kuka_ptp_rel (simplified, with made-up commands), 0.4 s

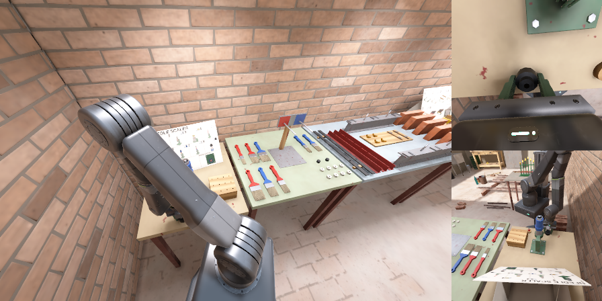R joints -73 53 116 0 11 48, 220 299 9, 0 0 -100, 42 -91 0, 45. Torso joints 487. Base. Camera -87 18 768, 74 14 -66, 19 -98 0

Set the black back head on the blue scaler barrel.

PTP_REL {A1 0.02, A2 -2.62, A3 0.56, A4 -0.09, A5 2.04, A6 0.06}
GRIP(35.3)
